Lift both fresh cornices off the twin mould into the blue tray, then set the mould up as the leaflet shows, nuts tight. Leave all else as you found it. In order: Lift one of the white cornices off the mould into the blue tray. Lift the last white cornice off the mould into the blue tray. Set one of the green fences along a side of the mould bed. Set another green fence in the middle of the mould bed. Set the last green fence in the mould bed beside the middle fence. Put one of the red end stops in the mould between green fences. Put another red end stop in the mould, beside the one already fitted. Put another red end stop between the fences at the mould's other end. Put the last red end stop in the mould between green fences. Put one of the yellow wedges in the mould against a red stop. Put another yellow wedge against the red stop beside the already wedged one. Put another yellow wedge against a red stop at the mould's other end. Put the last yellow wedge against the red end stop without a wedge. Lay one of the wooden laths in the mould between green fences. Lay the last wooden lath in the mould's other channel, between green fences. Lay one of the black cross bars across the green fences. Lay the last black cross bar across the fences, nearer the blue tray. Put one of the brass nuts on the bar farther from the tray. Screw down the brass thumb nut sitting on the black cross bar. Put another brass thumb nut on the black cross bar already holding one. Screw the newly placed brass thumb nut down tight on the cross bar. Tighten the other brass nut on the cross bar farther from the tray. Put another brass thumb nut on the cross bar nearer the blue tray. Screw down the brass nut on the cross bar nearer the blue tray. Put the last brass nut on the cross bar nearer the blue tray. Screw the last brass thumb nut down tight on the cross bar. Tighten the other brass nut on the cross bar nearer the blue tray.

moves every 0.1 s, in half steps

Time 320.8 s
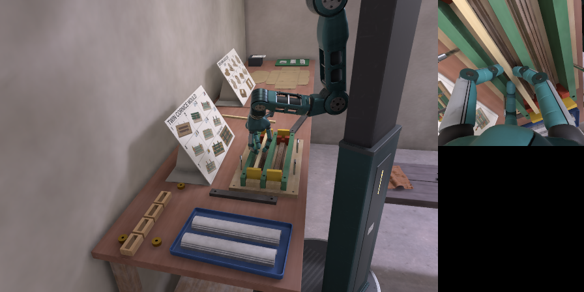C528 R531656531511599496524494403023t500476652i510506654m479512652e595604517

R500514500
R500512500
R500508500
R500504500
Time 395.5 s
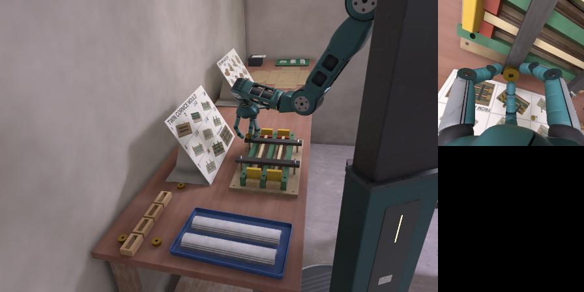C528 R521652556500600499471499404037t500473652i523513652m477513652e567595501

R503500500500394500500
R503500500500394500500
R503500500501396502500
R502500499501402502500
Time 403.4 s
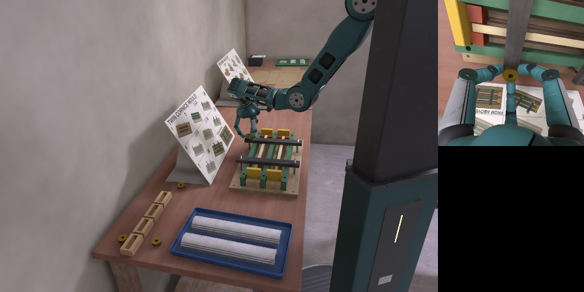C528 R521652556500600499438500421030t500476652i520511652m481511651e565594502

R500500500501396502500i502501500m498501500
R501500502501396502500t500499501i502501501m497501501
R503500500500396500500i503502501
R503500500500396500500t500498501m498501501
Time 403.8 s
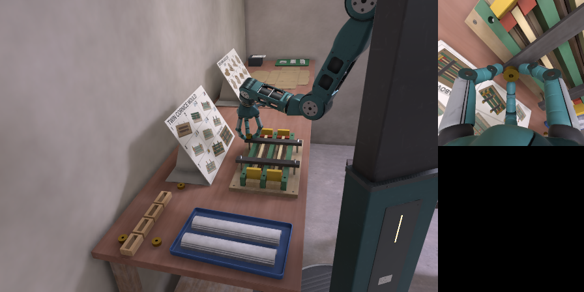C528 R521652555500600499517499401034t500474652i522513652m478513652e575599497

R500500500501402502500t500499500
R500500503501436502500m499501500
hold
R500500500500496500500
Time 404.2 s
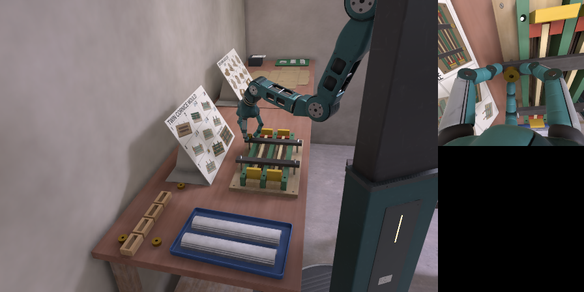C528 R521652556500600500560500420037t500473652i523513652m477513652e579600496

hold
Rt500503500i498499500m502499500
R502500499t500508500i493496500m507496500
R502500499500502500500t500504500i498499500m502499500
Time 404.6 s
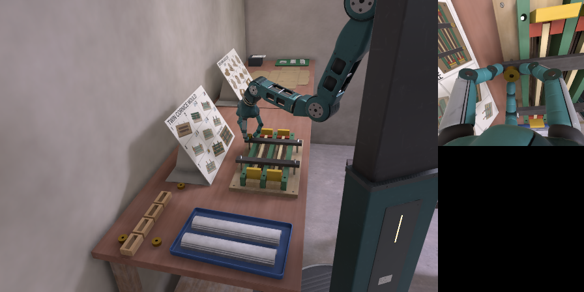C528 R521652556500600500560500420033t500476652i522513652m478512652e579600496

R500500500500506500500t500508497i489494496m511494496
R500502500500508500500t500517491i478488487m522488487
R500500500500516500500t500518491i477487486m523487486
R500498500500528500500t500518491i477487486
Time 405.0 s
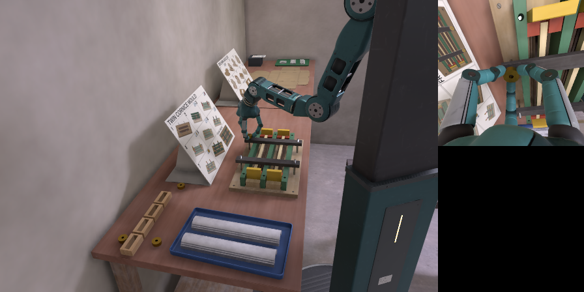C528 R521652556500600500555500416023t500480651i518510651m483510651e579600496

R500498500500558500500i476486485m523487485
R500498497500584500500t500518491
R499498498500598500500t500519490i475486484m525485484
R499498498500602500500t500522488i472484481m528484480
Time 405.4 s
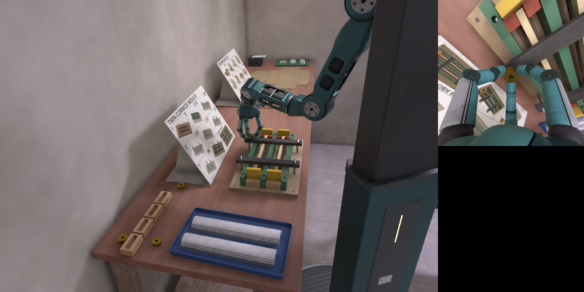C528 R521652556500600500506500400022t500481651i517510651m483510651e574599497

R499498498499602498500t500525486i469482478m531482477
R499498498499602498500t500526485i468481476m532481475
R499498498500602500500
R497498500500602500500
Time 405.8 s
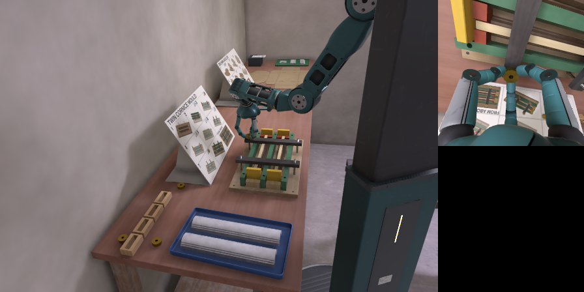C528 R521652556499600500438500422022t500481651i517510651m483510651e564593503

R497498500499602498500
R497498500499596498500
R498498501499562498500
R498496501498526501500
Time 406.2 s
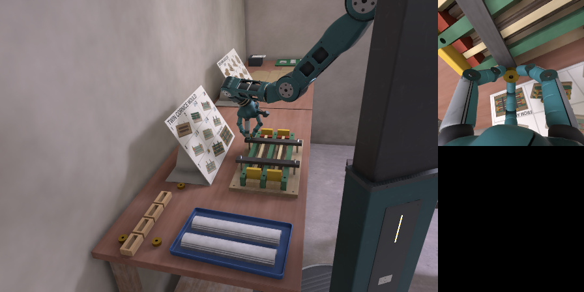C528 R521652556501600501404501472022t500481651i517510651m483510651e556586511

hold
hold
R498498501498498501500t500520490i475486484m526485483
R497498500500494500500t500507497i491495496m510494496
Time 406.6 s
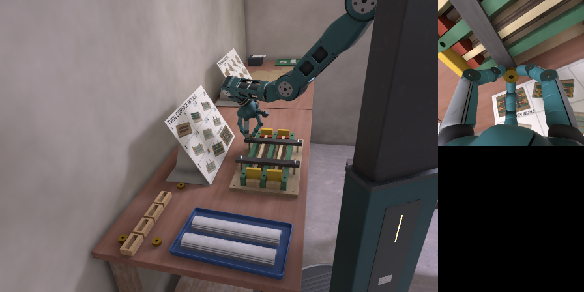C528 R521652556500600500403500474022t500481651i517510651m483510651e556585511

R497498500500488500500t500499500i501500500m499500500
R497498500500478500500t500499500
R499500498498448501500t500499499i501501499m498501499
R500500500500416500500t500499499i501501499
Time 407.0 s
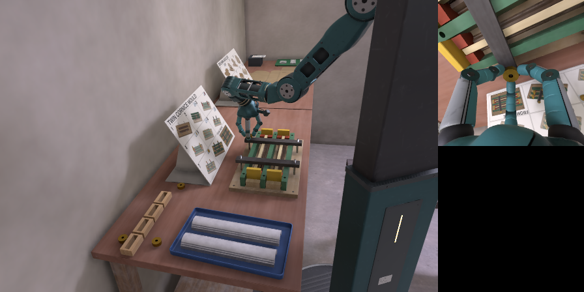C528 R521652556500600500410500456027t500478652i519511651m482511651e557588509

R500502500500398500500t500499499i502501500m497502500
R502502499500396500500i502501500
R503500498500396500500m499501500
R502500499501396502500
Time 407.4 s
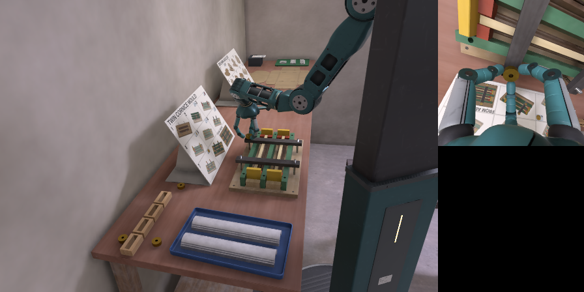C528 R521652556500600499454499411031t500477651i521512651m479512651e567595501

R502500499501394502500
R503502500500396500500t500499500m499500500
R503500500500396500500t500498501i501501501m498501501
R501500502501402502500t500497501i502501501
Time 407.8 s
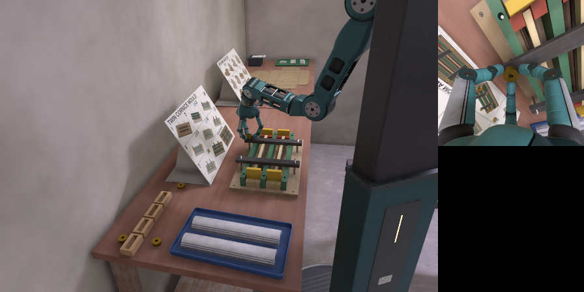C528 R521652555500600499526499404032t500476651i521512651m479512651e577600497

R501500502503436500500m498501501
Rt500498501i502501501m498501501
R500500500500496500500
hold
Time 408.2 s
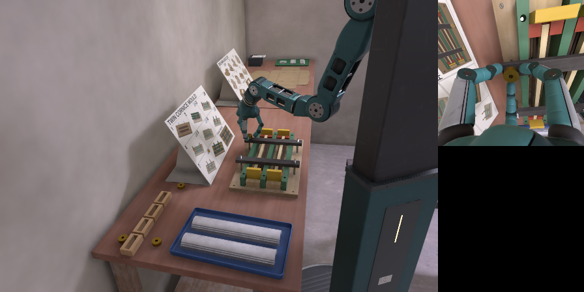C528 R521652556500600500560500420037t500473652i523513652m477513652e579600496

hold
Rt500503500i498499500m502499500
R500500500500502500500t500509500i493496500m507496500
R500500500500506500500t500503499i496498499m503498499
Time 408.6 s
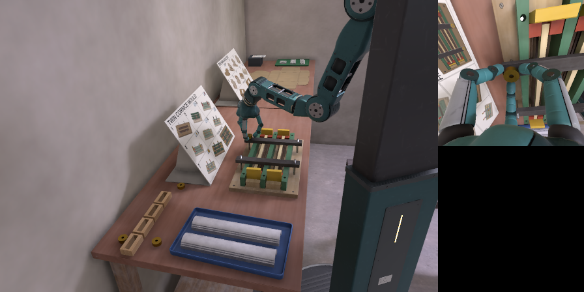C528 R521652556500600500560500420033t500476653i522513653m478513652e579600496

R500500500500508500500t500512495i484491493m515491493
R500500500500516500500t500501500i497498500m502499500
R500500500500528500500t500503499i496497498m504498499
R502498499500556500500t500514494i482490490m517490491
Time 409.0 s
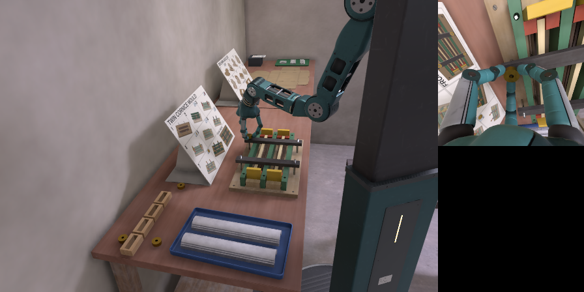C528 R521652556500600500546500411025t500479652i518510652m482510652e578600496

R502500499499584498500t500524486i470482478m530483479
R500500500499600498500t500525485i469482477m530482477
R500500500500602500500t500527484i467481474m532481475
R500498497500602500500
